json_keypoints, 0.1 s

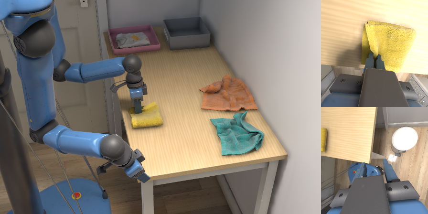R 348 -334 80, 41 32 -85, 30 -93 -21, 50. L 403 75 34, 7 0 -100, -5 -100 0, 11. Base. Camera 211 -1325 1093, 16 79 -60, 98 -20 0
{"right": {"points": [299.3, -372.7, 182.2, 337.6, -301.5, 86.8, 358.6, -366.5, 72.3]}, "left": {"points": [395.0, 74.7, 153.7, 402.1, 59.2, 34.0, 403.7, 89.9, 34.0]}, "base": [0.0, 0.0, 0.000]}

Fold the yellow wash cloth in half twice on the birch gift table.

{"right": {"points": [299.3, -372.7, 182.4, 337.5, -301.5, 87.1, 358.5, -366.5, 72.5]}, "left": {"points": [397.6, 76.9, 153.5, 404.9, 62.7, 33.7, 406.3, 91.4, 33.8]}}
